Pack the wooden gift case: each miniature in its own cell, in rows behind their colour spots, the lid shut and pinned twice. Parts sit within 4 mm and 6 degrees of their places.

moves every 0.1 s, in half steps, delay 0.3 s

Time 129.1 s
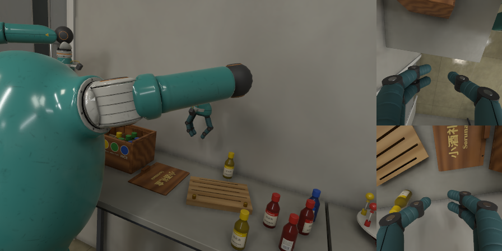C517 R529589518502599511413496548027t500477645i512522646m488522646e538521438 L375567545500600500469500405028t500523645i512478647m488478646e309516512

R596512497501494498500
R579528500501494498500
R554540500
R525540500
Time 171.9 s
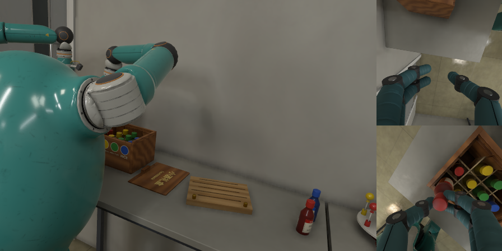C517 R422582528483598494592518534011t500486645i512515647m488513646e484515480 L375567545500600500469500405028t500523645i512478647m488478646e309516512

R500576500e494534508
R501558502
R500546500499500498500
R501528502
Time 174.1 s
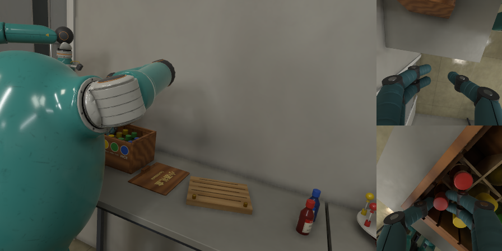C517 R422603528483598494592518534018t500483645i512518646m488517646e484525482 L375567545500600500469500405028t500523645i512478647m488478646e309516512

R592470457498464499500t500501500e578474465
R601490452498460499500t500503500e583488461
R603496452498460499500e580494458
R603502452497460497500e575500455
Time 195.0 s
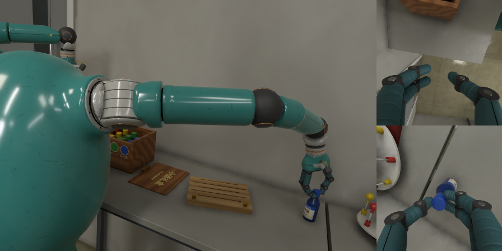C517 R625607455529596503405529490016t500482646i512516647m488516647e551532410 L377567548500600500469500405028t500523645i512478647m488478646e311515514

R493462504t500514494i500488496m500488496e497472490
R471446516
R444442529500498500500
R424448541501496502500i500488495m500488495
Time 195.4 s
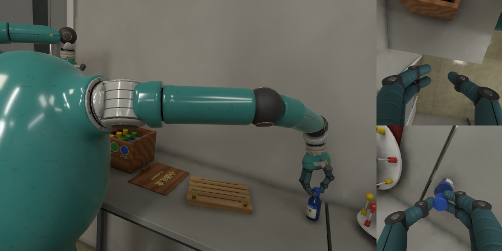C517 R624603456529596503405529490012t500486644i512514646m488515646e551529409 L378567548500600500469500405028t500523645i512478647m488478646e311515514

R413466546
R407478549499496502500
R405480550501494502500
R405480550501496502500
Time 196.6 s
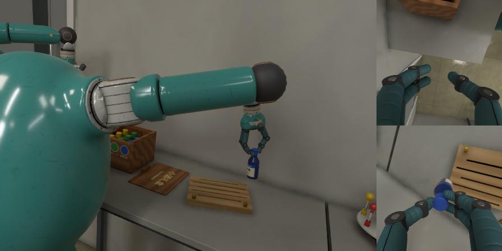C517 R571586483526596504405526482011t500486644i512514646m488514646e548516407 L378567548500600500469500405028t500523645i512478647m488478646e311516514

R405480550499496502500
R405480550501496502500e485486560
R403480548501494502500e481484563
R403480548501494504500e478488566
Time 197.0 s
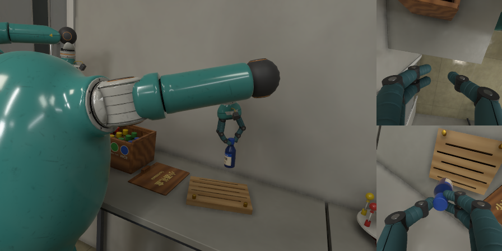C517 R548581495524597505405525479011t500486644i512514646m488514646e547515419 L378567548500600500469500405028t500523645i512478647m488478646e311516514

R405482550499496504500e475492569
R405480550499496502500e467488571
R405482548499496502500e463490572
R403480548501496502500e459490571
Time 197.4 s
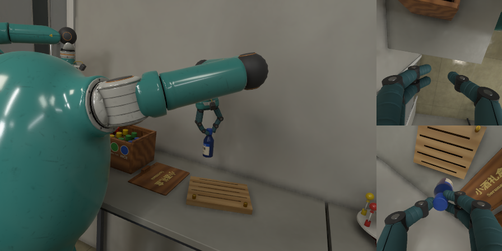C517 R528577505522597506406523475011t500486644i512514646m488514646e542512433 L378567548500600500469500405028t500523645i512478647m488478646e311516514

R404482550501496502500e455492572
R403480548501494502500e450492569
R405480548501494502500e445492566
R405478548501496502500e438490564
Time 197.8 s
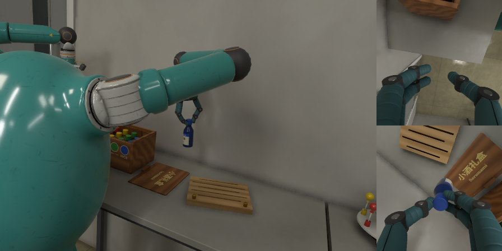C517 R510574514521598506406522473011t500486644i512514646m488514646e536510445 L378567547500600500469500405028t500523645i512478647m488478646e311515514

R405484548499496502500e434494563
R405482550501496502500e428494558
R407482547501496504500e425496555
R416482543501496502500
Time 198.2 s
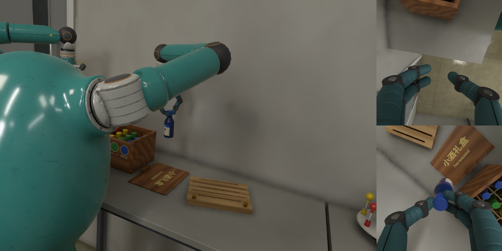C517 R487570526520598506407521469011t500486644i512514646m488514646e520508463 L378567547500600500469500405028t500523645i512478647m488478646e311516514

R429494535501496502500
R454506522
R478516510
R495514503t500512496i500488495m500488495
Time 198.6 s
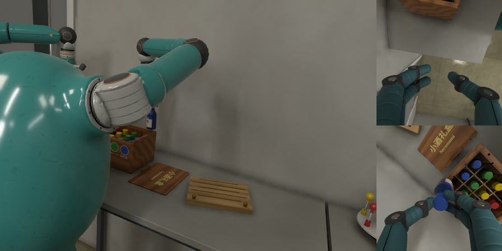C517 R469567535518598506408519466011t500486644i512514646m488514646e505508474 L377567548500600500469500405028t500523645i512478647m488478646e311516514

hold
R500500500
hold
R499502498
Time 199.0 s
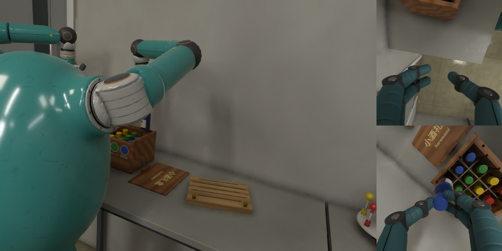C517 R466569537518598507408519466011t500485645i512514646m488514646e503510475 L378567547500600500469500405028t500523645i512478647m488478646e311516514

R499514496
R498530494498500501500
R498546494
R498554499e502522506
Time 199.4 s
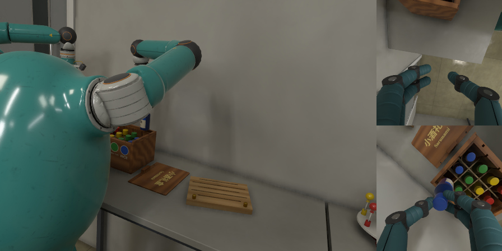C517 R466570536518598507408519466011t500485645i512514646m488514646e503510475 L378567548500600500469500405028t500523645i512478647m488478646e311516514

R500560500e500524506
R501564502e500530508
R500576500e503538510
R500584500
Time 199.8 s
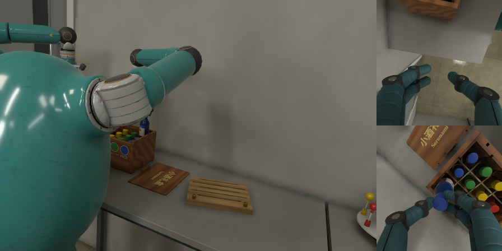C517 R466580536518598506408519466011t500485645i512514646m488514646e504514476 L378567548500600500469500405028t500523645i512478647m488478646e311516514

R500574500
R500558500
R500542500
R500530500
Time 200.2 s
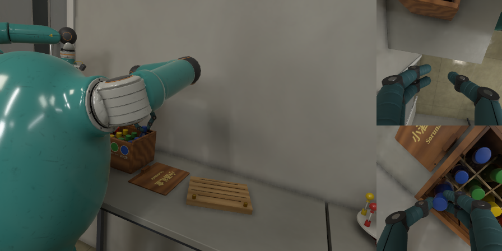C517 R466597536517598506408518466011t500485645i512514646m488514646e504522478 L378567548500600500469500405028t500523645i512478647m488478646e311516514

R500514500
R500506500
hold
hold
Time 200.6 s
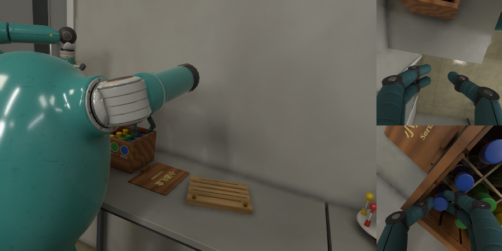C517 R466605536517598506408518466011t500485645i512514646m488514646e504528479 L378567547500600500469500405028t500523645i512478647m488478646e311516514

Rt500506498i500494498m500494498
Rt500500501i500499500m500499500
Rt500498500i500502500m500502500
Rt500497500i500502500m500502500
hold
Rt500498500
R502494501
R502478501t500498500
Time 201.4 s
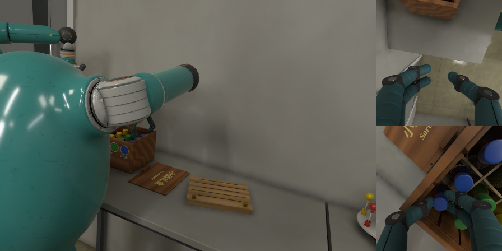C517 R465605536518598506408519466015t500484645i512516647m488516647e504528479 L377567547500600500469500405028t500523645i512478647m488478646e311516514

R502454501t500498500i500500499m500500499
R500432500t500498500e498458494
R499434498i500501500m500501500
R500450500
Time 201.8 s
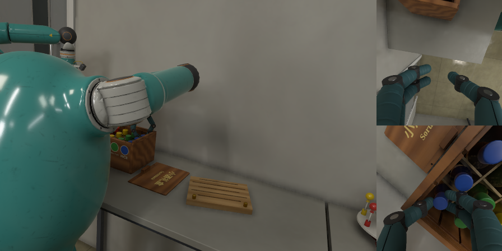C517 R466603536517598506408518466017t500483645i512517647m488517647e504528479 L378567548500600500469500405028t500523645i512478647m488478646e311516514

R500474500t500500501
R501486502
R500496500
hold
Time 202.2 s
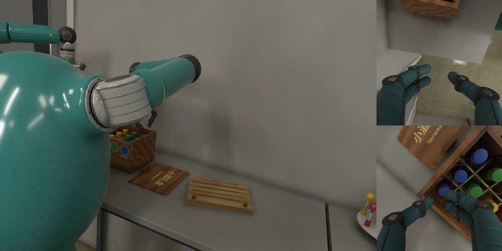C517 R466590536517598506408518466019t500481645i512517646m488517646e504520478 L377567547500600500469500405028t500523645i512478647m488478646e311516514

hold
B496501500
B485504499
B470509499
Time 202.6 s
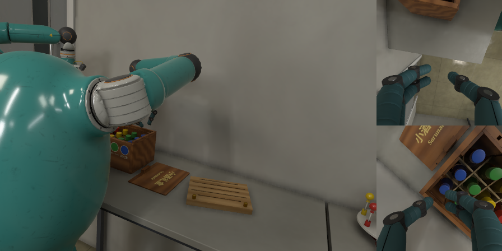C517 R466589536517598506408518466019t500481646i512517646m488517646e504519478 L378567547500600500469500405028t500523645i512478647m488478646e311516514

B457513499
B450515498
B450514498
B459512498
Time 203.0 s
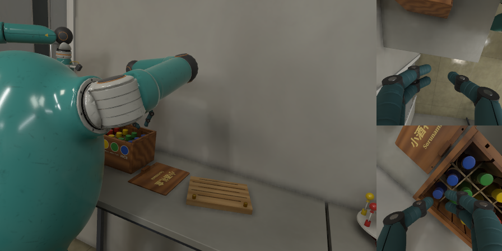C517 R459589528517598506408518466019t500481646i512517646m488517646e497520469 L371567539500600500469500405028t500523645i512478647m488478646e304516506

B473508499
B489503500
hold
hold
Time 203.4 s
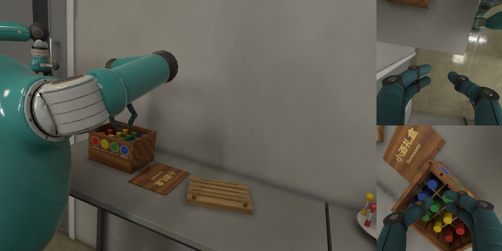C517 R447589513518598506408519467019t500481646i512517646m488518646e486520456 L359567525500600501469501405028t500523645i512478647m488478646e294516494

hold
hold
hold
hold
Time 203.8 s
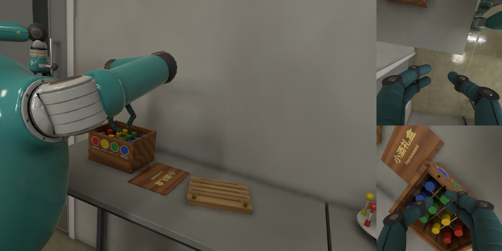C517 R447590513517598506408518467019t500481646i512517646m488518646e485520454 L359567525500600500469500405028t500523645i512478647m488478646e292516492

hold
hold
hold
R518498505505510503500t500496500i500504500m500504500
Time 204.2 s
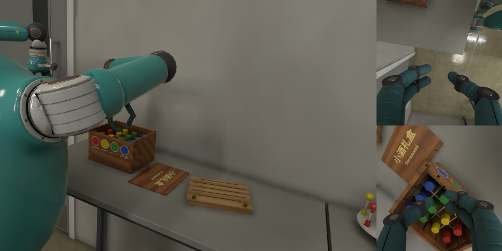C517 R447589513517598506408518467019t500481646i512517646m488518646e485519454 L359567525500600500469500405028t500523645i512478647m488478646e292516492

R542498511507520504500i500505500m500505500
R572496520512534507500t500496500i500504500
R590494526518544512500
R603494528520550513500
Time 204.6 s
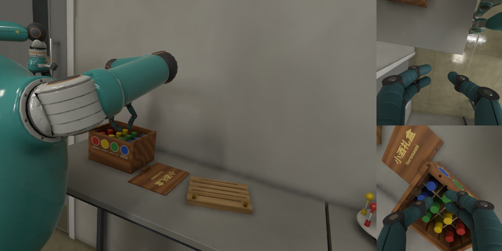C517 R451589514516598507405518474024t500479646i512520646m488520646e487520453 L358567525500600500469500405028t500523645i512478647m488478646e292516492

R605494530520550513500e551502466
R605492530520550511500
R605494530520552511500
R605498530522552511500
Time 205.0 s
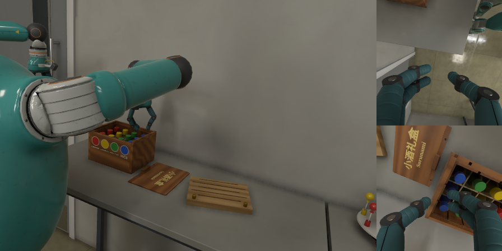C517 R468588519512598514401511505028t500477646i512522647m488522646e496521447 L359567525500600500469500405028t500523645i512478647m488478646e292516492

R600510527520550511500
R589536524517544510500
R574564520515536508500
R545588513510522506500e506546498
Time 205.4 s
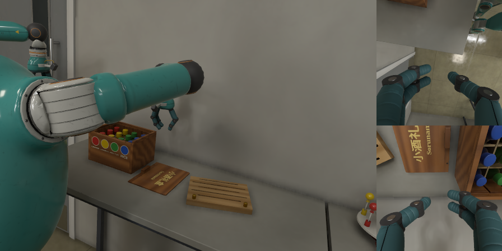C517 R491587526511596525410499543028t500477646i512522647m488522646e505523441 L358567525500600500469500405028t500523645i512478647m488478646e292516492

R521600507504510501500e497548505
R505602503e492552508
R499600498e492552508
R500572500502500499500e493538504
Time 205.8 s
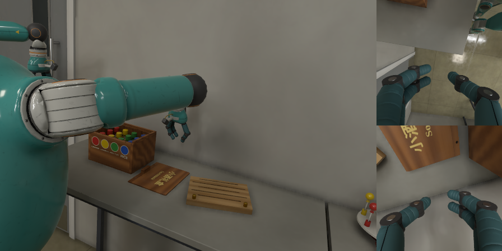C517 R504604530512595530422490562028t500477646i512522647m488522646e507534440 L359567525500600500469500405028t500523645i512478647m488478646e292515492

R500548500
R500522500
hold
hold
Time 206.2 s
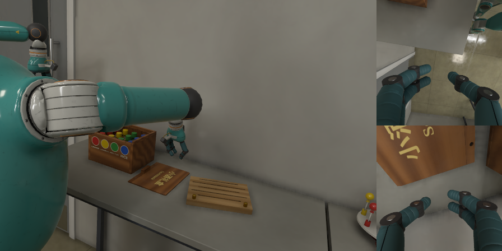C517 R504621530512594531423490562028t500477646i512522647m488522646e506542441 L359567525500600500469500405028t500523645i512478647m488478646e292516492

hold
R494514500499498498500
R487530499
R489536497499498498500
R495530497
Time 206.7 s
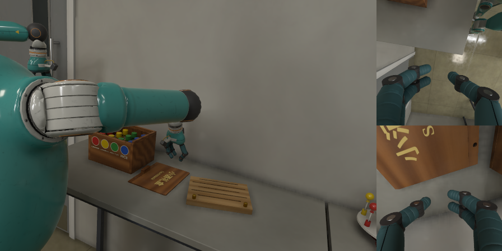C517 R504622530512594531422490562028t500477646i512522647m488522646e505543442 L359567525500600500469500405028t500523645i512478647m488478646e292516492

R494522493
R493514489
R493506483
R489504476
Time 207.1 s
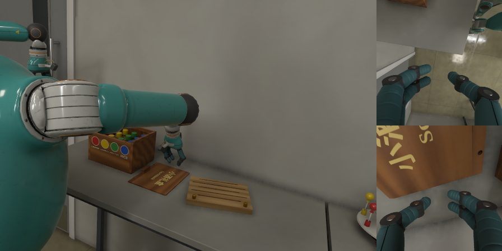C517 R502629529513594531421491561028t500477646i512522647m488522646e504547442 L359567525500600500469500405028t500523645i512478647m488478646e292516492

R484504463
R481504453t500499500e527480476
R478502448
R478502448
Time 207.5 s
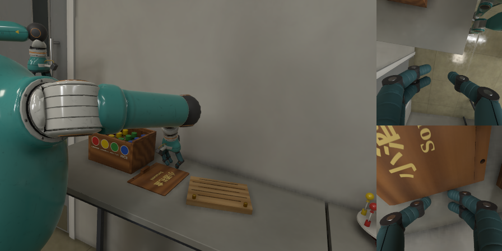C517 R500630526513594531421491561027t500477645i512522647m488522646e506547440 L358567525500600500469500405028t500523645i512478647m488478646e292516492

R478502448
R478504450500500500500t500498500
R482504455
R486504462t500498501
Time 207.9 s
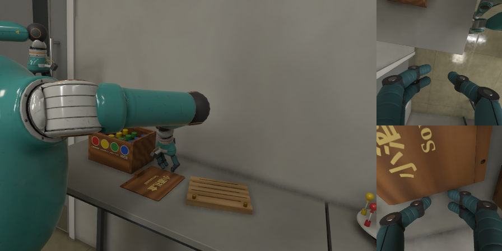C517 R495630514513594531421491561027t500477645i512522647m488522646e513542433 L358567525500600500469500405028t500523645i512478647m488478646e292516492

R490502478
hold
hold
R500504500
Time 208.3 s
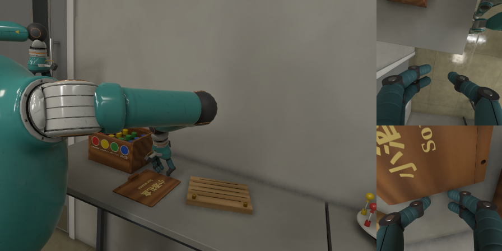C517 R491630506513594531421491561028t500477645i512522646m488522646e516541430 L358567525500600500469500405028t500523645i512478647m488478646e292516492

R500500500
R499486498
R497468497
R488454485496496499500t500500499
R476454465489490499500e504458493
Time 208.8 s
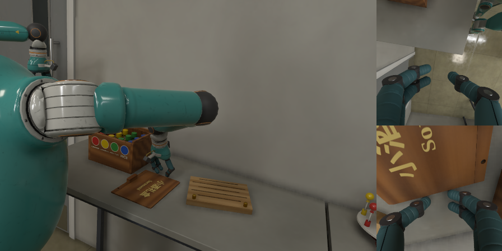C517 R491630505513594531421491561028t500476646i512522646m488522646e516540429 L358567525500600500469500405028t500523645i512478647m488478646e292516492

R462464442483486498500
R451478426477482498500t500501500
R440484423477480498500
R432484433479482497500
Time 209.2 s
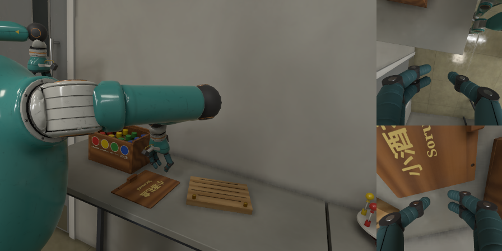C517 R488621500513595527418494558029t500476645i512522646m488522646e518533427 L359567525500600500469500405028t500523645i512478647m488478646e292516492

R422488465483488498500
R418494495489492499500e459496555
R435500511494496500500e461498548
R458500513
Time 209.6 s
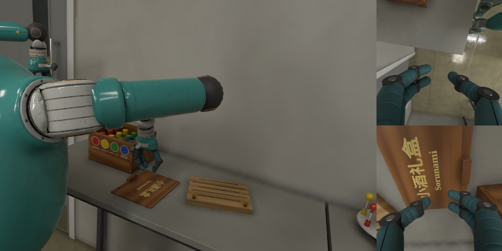C517 R474617484512598513412504546028t500477645i512522646m488522646e515530430 L359567525500600500469500405028t500523645i512478647m488478646e292516492

R480498510
hold
hold
hold
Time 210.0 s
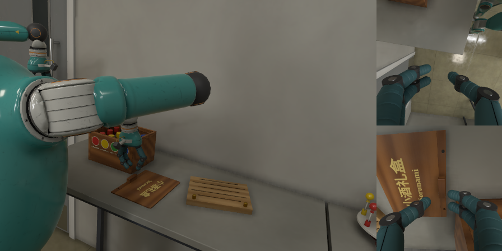C517 R463616486512599510410507544028t500477645i512522646m488522646e509530437 L358567525500600500469500405028t500523645i512478647m488478646e292516492

R502518499
R504536499500498500500
R503546497
R504542499t500503500i500497500m500497500
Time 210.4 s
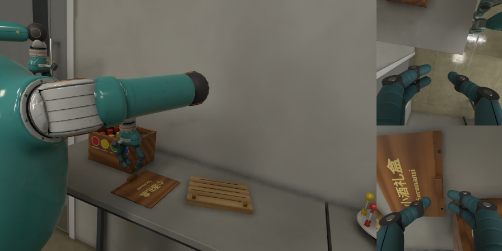C517 R462618486512599510410506544028t500477645i512522646m488522646e509530438 L358567525500600500469500405028t500523645i512478647m488478646e292516492

R502538499t500506498i500495499m500495499
R500532500t500502500i500497500m500497500
R500520500t500504500i500496500m500496500
Rt500502501i500496500m500497500
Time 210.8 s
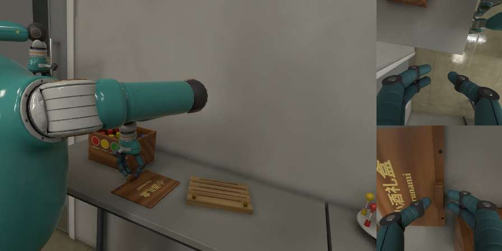C517 R463627486512599510410506543024t500479645i512520646m488521646e508536439 L359567525500600500469500405028t500523645i512478647m488478646e292516492

Rt500503501m500496501
Rt500504500i500496500m500496500
Rt500504500i500496500m500496500
Rt500500499i500499501m500495500
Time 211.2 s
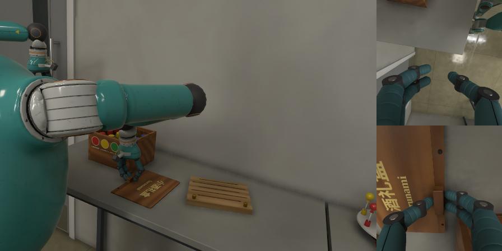C517 R463629486512599510410506543017t500482645i512516646m488517646e508538439 L359567525500600500469500405028t500523645i512478647m488478646e292516492

Rt500501500i500499500m500499500
Rt500513495i500491497m500491497
Rt500524488i500483492m500484492
Rt500530483i500477489m500478489
Rt500528484
R500496500t500528484m500478489
